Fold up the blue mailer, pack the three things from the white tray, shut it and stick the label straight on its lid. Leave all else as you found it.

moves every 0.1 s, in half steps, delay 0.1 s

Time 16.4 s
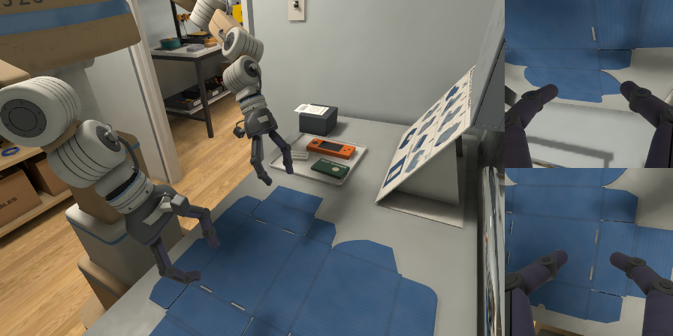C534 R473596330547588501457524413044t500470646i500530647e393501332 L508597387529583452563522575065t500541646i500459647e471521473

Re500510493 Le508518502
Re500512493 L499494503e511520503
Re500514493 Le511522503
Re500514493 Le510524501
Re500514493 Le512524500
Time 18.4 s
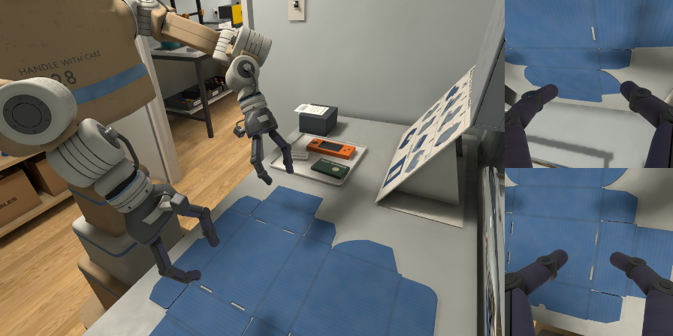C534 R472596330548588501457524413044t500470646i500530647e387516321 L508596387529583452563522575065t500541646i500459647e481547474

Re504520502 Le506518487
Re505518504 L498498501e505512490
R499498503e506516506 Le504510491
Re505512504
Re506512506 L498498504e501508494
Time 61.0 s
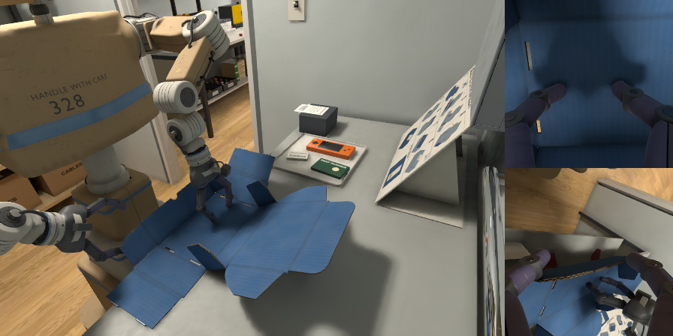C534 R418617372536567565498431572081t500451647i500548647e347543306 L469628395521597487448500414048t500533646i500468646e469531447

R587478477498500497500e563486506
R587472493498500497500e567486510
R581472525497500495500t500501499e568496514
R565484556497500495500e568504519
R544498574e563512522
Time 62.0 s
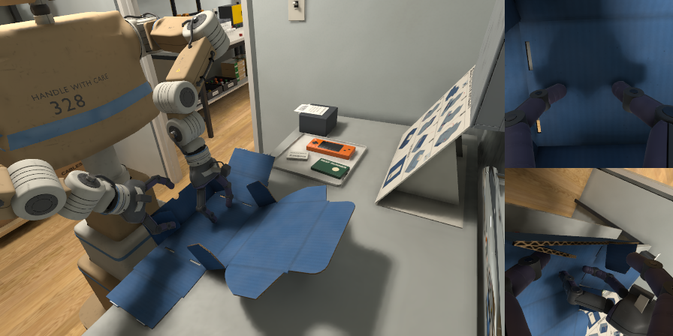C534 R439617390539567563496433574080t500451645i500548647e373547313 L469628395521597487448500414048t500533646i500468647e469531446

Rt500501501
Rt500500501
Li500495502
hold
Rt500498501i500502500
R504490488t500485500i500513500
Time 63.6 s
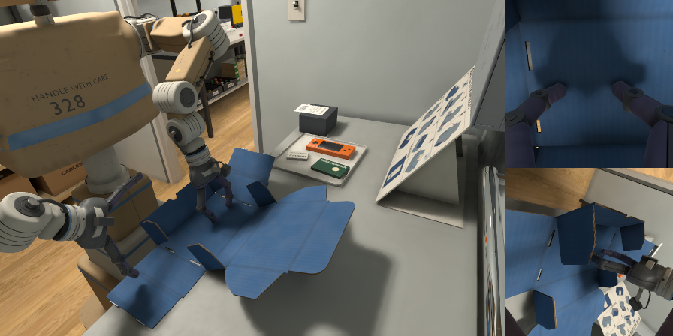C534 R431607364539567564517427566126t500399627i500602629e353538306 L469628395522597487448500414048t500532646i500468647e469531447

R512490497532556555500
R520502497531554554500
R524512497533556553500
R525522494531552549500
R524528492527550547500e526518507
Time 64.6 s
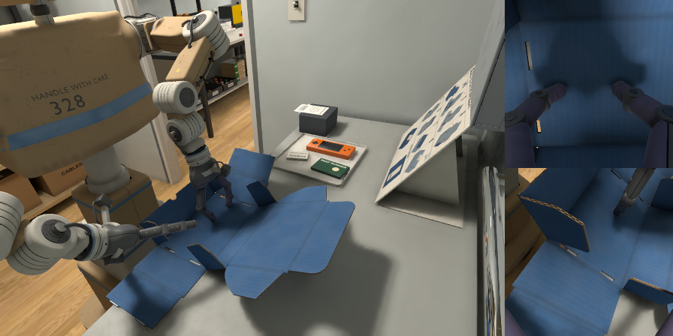C534 R442618358537567565592463487126t500399627i500603629e365547310 L469628395522597487448500414048t500532646i500468647e469531446

R521550466517524534500
R512542478515520535500i500497503
R511530491513516532500i500497503 Li500493501
R507514500510514527500i500497502
R503506512508510521500 Lt500504500
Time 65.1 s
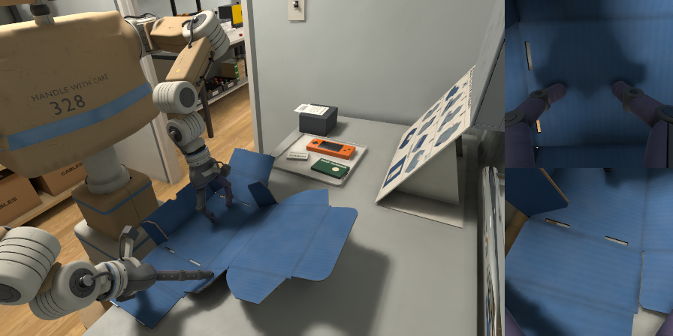C534 R446629351530567568594493466126t500399627i500603628e377552316 L469628395521597487448500414048t500532646i500468646e469531446

R505508527510506513500
R510512539513502502500
R517510546512500497500
R520506547 Lt500499501i500502501
R514502538 Lt500495500i500509499
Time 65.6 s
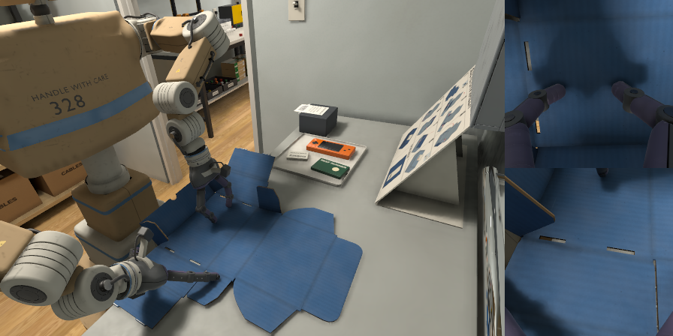C534 R449631359529562573592502462126t500399627i500602629e380557320 L469628395522597487448500414048t500532645i500467646e469531446

R500498526501498502500 Lt500492499i500513498
R492500517501500502500 Lt500493499i500512498
R489500516503502501500 Li500509499
R492502517502506499500i500499500 Lt500498500i500500501
R499502517502510499500 Lt500499501i500496502
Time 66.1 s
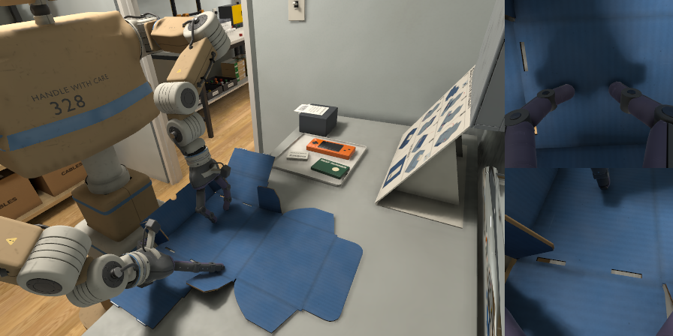C534 R450631364532561573591501460126t500399627i500602629e377559319 L469629395521597486448498415034t500529645i500478644e469531447

R503502512503516498500 Lt500500501i500494502
R503502505507520496500 Lt500501501i500493502
R502502499505516497500i500502499 Li500492502
Ri500503498 Lt500501501
Ri500503497
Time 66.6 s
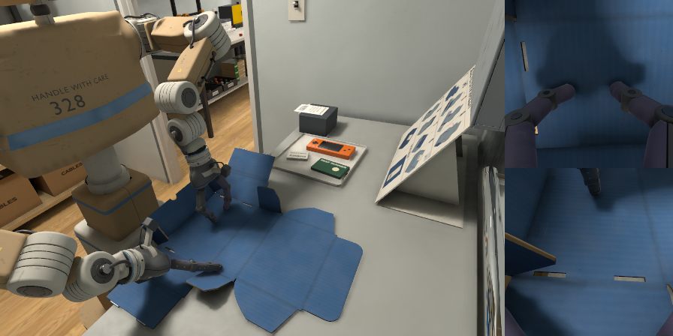C534 R451632365542557570586499449126t500399627i500601630e371563318 L469628395521597486448498414037t500530645i500477645e470531447

Ri500502498 Lt500501501i500493502
Rt500501501i500500499 Li500493502
R498496501t500512510i500487508 Lt500502501
R499494503e503492498
R499492503t500498498i500487508e505490497 Li500493502
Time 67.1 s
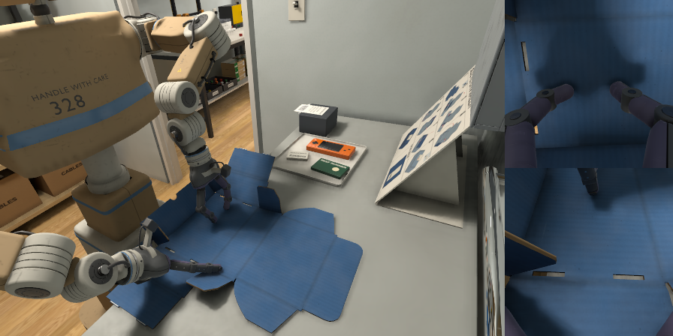C534 R451631365543557570586499449126t500403631i500597632e371563317 L469628395521597486448499414037t500530645i500476645e470531447

R500490504t500502501i500499501
R500490504t500507504i500493504
R499490503t500517510i500482508
R501490502t500518510i500477510
R501490502t500515508i500481508 Li500493502
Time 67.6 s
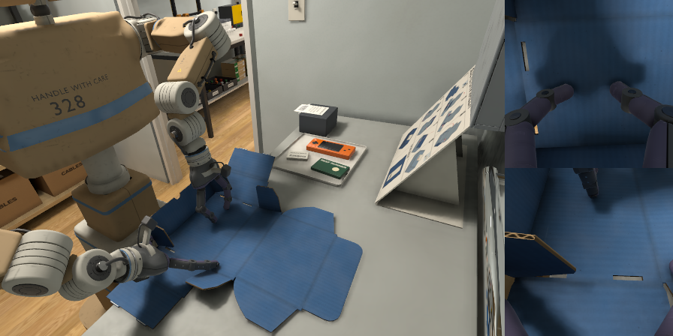C534 R451630365542558570586500449126t500412636i500582640e370561316 L469628395521597486448499414037t500530645i500476645e470531447

R504490502t500521510i500480507
R504492502t500518510i500486506
R504494502t500495499i500516494
Rt500490496i500524491
Rt500489495
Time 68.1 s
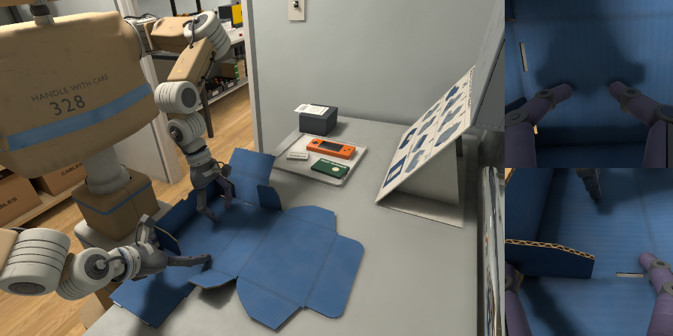C534 R451628365541558570586500449126t500420642i500571646e370561316 L469628395521597486448499414038t500529645i500475645e470531447

Rt500494497i500508496
Rt500498499
R499498503500500500500i500499501 L499498503500500500500
hold
Rt500503501
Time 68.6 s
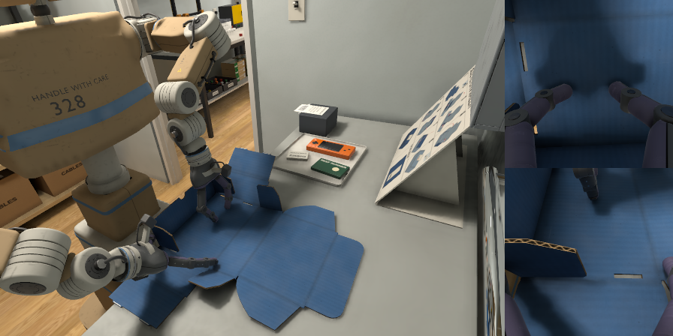C534 R451629365542557570586500449126t500410638i500585640e370561316 L469628395521597486449499414041t500531646i500473646e470531447

Rt500504501
Rt500504502
R498496501t500503502 L498502504
R497496499 L495508508503502501500
R497496499500502500500t500503501 L495512510
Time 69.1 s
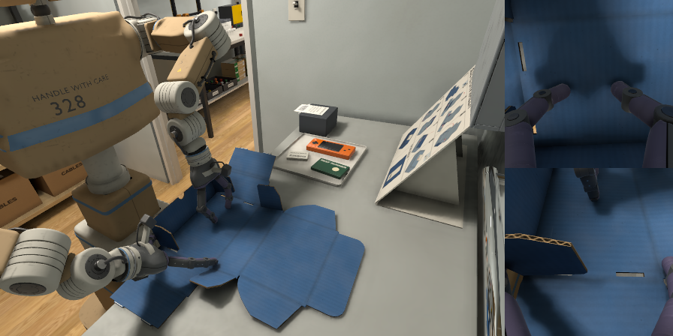C534 R451628365542557570586500449126t500415640i500584641e370561316 L469628395521597487448499414043t500532646i500473646e469531447

hold
hold
hold
R492476491500498500500
R483456480500496500500t500500501
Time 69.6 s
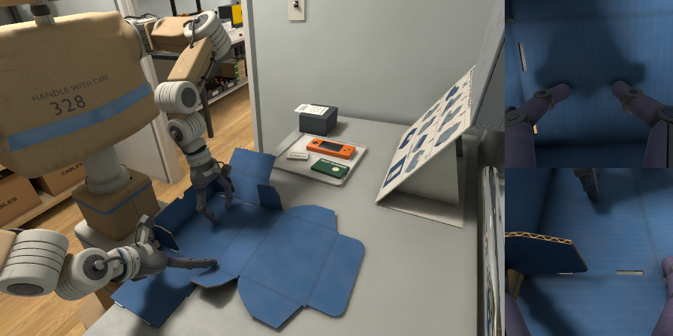C534 R450627364542557570586500448126t500416640i500584641e369560315 L469628395521597486448499415043t500532646i500473645e470531447

R478450472498496501500
R478452464497494499500
R474456455495494496500t500499500
R471460445493494497500
R467462436491494496500
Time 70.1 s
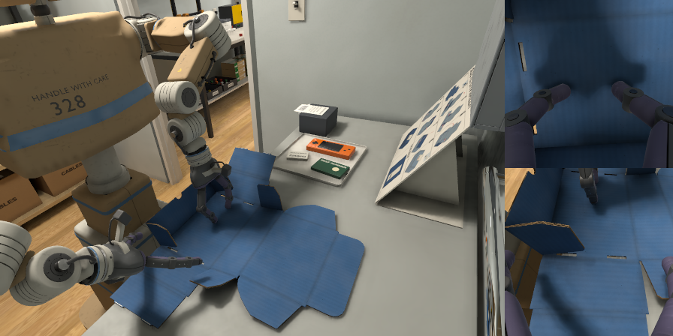C534 R444616353541559570588496452126t500415640i500584641e362552310 L469628395521597486448499415043t500532646i500473645e470531447

R468466433491494496500
R480478456494496499500
hold
R499496503498498501500 L496512509
hold
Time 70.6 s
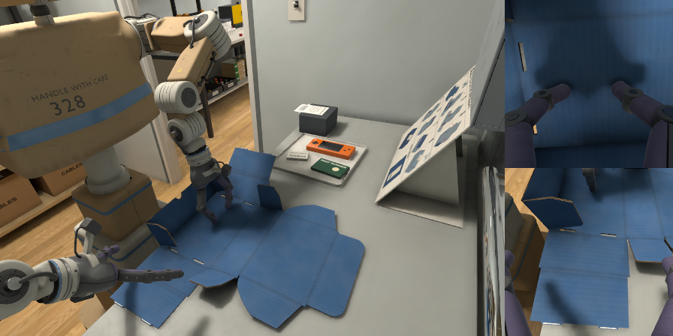C534 R440612343539562568589493455126t500415640i500584641e359547308 L469628395521597486448499415043t500532646i500473645e470531447

hold
R503498489489484483500t500508504i500493504
R505498474477468467500t500514506i500487506
R509498469472460459500t500513505i500487505
R512500469472460459500t500508502i500489503
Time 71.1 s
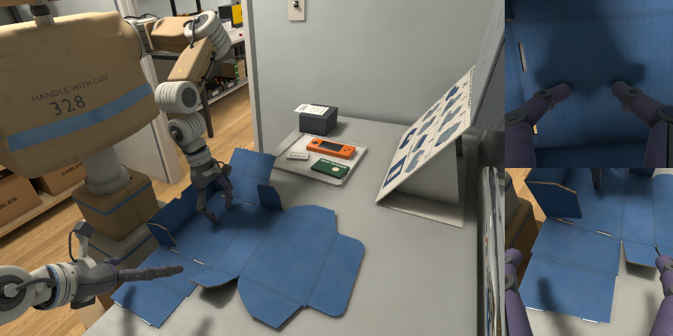C534 R441612337539563568592467479126t500428646i500572646e362544309 L469628395521597486448499415043t500532646i500473645e470531447

R513502471472460459500i500486501
R516502473472458459500t500502500i500487500
R523502476473458456500t500504500i500488500
R530502479473458456500t500510500i500488500
R544498487473458456500t500510500i500495500
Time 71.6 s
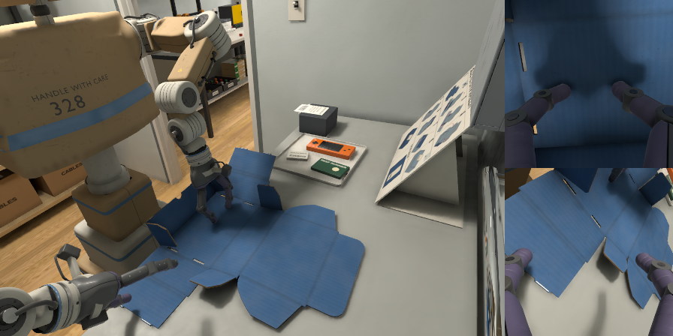C534 R447613330538564567571434523099t500437646i500553647e371541312 L469628395521597486448499415043t500532646i500473645e470531447

R558492495471456454500t500510500i500495500
R563488506472456451500t500508500i500496500
R559486515472456451500t500508500
R546494521474458455500t500501500i500496500
R531502523476462461500t500507501i500481499
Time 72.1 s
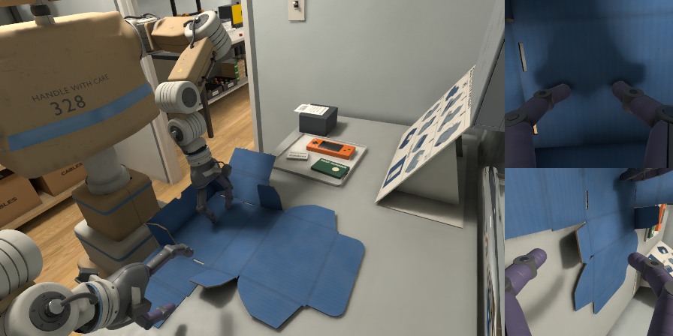C534 R461611331538564567528423558084t500448646i500549647e386542320 L469628395521597486448499415043t500532646i500473645e470531447

R518518524480468468500t500502500i500499500
R510528524483476473500i500502500
R511534533487482480500t500500499i500509500
R516528544489488486500
R513510555493502497500
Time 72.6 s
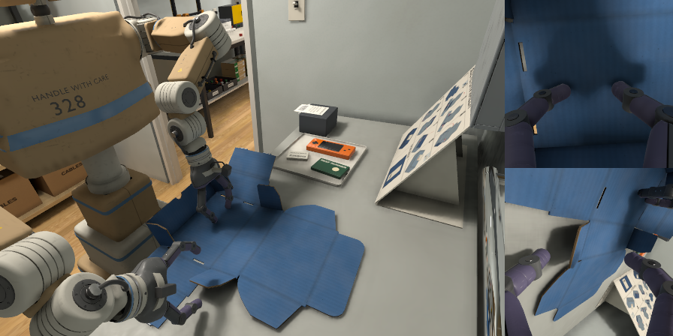C534 R465618339537565566498430571080t500451646i500547647e389546323 L469628395521597486448499415043t500532646i500473645e470531447

R506484560499516506500e478466480
R509454560504524510500e476456477
R522436562506526510500e488458489
R539448570508526509500
R546478577508524509500
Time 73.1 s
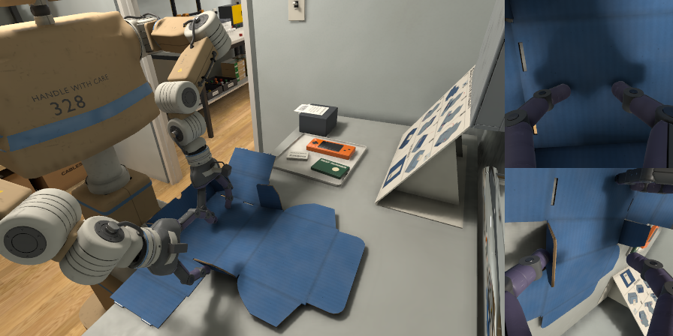C534 R471609354545566560516428568081t500451646i500548646e386537319 L469628395521597486448499415043t500532646i500473645e470531447

R542510575506516506500
R528530560
R519542545
R512544530
R505530516
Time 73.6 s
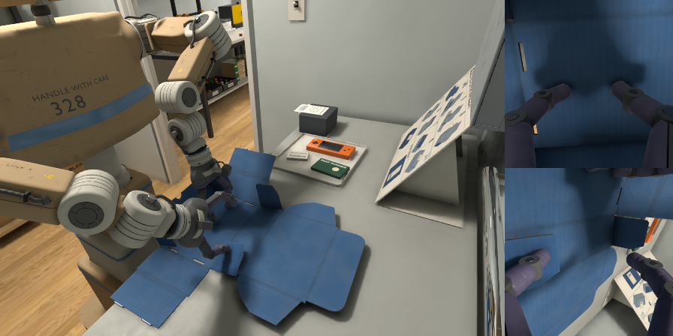C534 R479617368547566558522427565080t500452646i500548646e393544326 L469628395521597486448499415043t500532646i500473645e470531447

R500506504500500500500t500500501
R493476488t500497501 L495512508
R486450471t500496501
R475446452t500497500
R464460442
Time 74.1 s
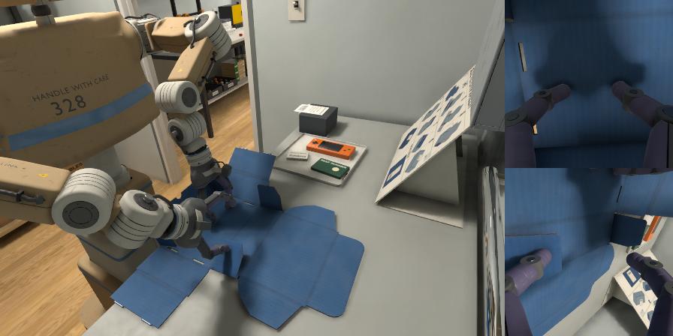C534 R476611363547566558522427565081t500451647i500548646e389540322 L469628395521597486448499415043t500532646i500473645e470531447

R458476437t500500499
R455490436502498503500e470482479
R451496436503496505500t500501500e474490481
R452498442504494507500e481492488
R469498465e490500495
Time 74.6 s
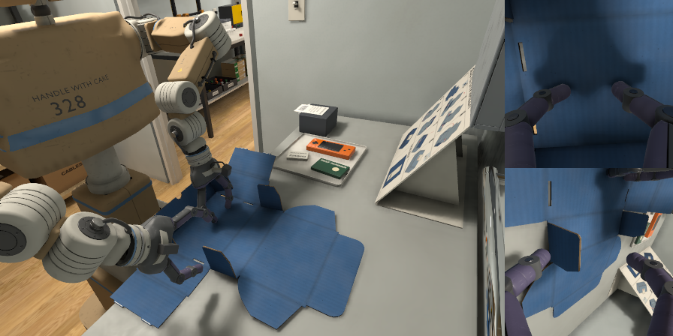C534 R464608346544566561523426564081t500451646i500548646e380535316 L469628395521597486448499415043t500532646i500473645e470531447

hold
hold
R499498503498500501500
hold
R498496501501502502500t500494500i500506500
